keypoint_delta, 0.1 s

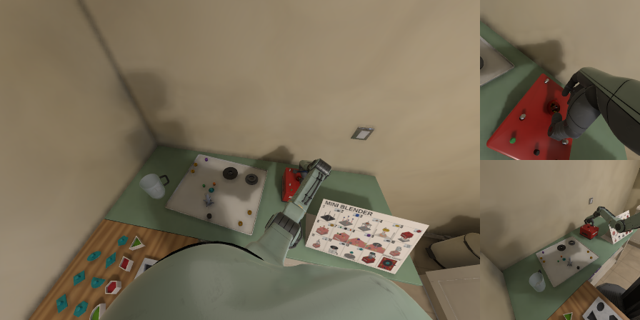R 366 801 556, 2 100 -3, 18 3 98, 29, tips 22 23 129, 22 91 131, 8 52 89, -13 48 79. Base. Head -29 49. Camera 953, 0 76 65, 100 0 0

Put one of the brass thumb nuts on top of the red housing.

R500493500501500505499500496t500500500i500498500m500500500r500500500 B500500500
